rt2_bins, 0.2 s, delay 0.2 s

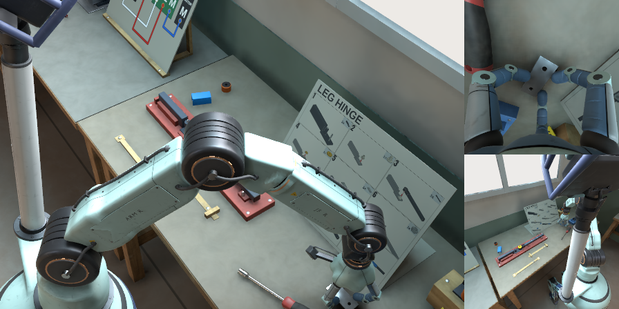R 481 -212 854, -1 0 -100, 97 23 -1, 36, tips 0 -28 133, 21 13 132, -20 13 131. Base. Camera 2 -694 1996, 27 62 -74, 92 -39 1

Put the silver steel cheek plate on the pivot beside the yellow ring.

0 128 128 152 128 128 156 218 128 128 128 128 128 128 128 127 128 128 128 128
